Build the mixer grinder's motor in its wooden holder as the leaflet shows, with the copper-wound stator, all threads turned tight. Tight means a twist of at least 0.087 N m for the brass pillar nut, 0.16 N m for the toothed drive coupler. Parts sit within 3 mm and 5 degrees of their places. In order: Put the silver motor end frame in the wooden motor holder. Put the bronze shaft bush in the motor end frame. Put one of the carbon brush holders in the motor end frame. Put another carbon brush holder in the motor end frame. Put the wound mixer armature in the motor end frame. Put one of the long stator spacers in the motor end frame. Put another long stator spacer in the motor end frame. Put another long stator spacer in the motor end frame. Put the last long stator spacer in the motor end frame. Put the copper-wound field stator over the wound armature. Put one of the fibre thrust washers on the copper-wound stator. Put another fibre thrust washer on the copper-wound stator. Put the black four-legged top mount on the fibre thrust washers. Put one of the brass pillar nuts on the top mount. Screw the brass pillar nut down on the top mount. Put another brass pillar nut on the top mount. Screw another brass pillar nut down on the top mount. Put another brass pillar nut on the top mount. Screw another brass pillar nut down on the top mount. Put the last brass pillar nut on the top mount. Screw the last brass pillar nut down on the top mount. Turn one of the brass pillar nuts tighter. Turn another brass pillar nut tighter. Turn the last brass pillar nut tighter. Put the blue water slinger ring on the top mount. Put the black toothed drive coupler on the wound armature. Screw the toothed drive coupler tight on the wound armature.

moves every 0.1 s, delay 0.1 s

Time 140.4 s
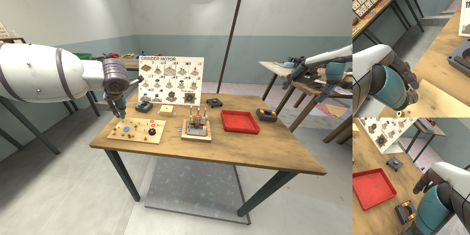C538 R621553354499600500458499591063t521501653i521614655m509555593e667522226 L430589369500600500579500439002t522454653i534432654m509431654e357517288 E504538

L533468492t500495499e518480513
L545476489m500503499e527478520
L552480487500500501500t500494498i499503499e534482526
L554482487m499504499e538483527
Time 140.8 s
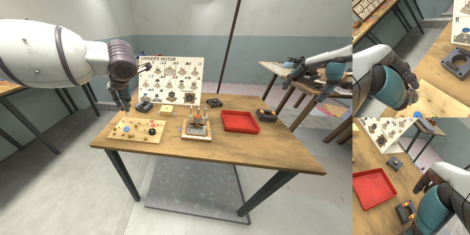C538 R621553354499600500458499591063t521501653i521614655m509555593e667522226 L444576365499600501579501439002t522454653i534432654m509431654e367509296 E504538

L553483486e539482525
L552482486500500501500e541483524
L553481486e543484523
L553482487e545484521
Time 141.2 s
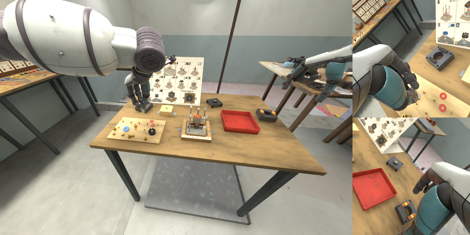C538 R621553354499600500458499591063t521501653i521614655m509555593e667522226 L467569359498600502579503439001t522454653i533432654m508432654e384502306 E504538

L553482487500499500500e546482518
L552483487e548480515
L553482487500500501500e551468508
L553481487e553468505
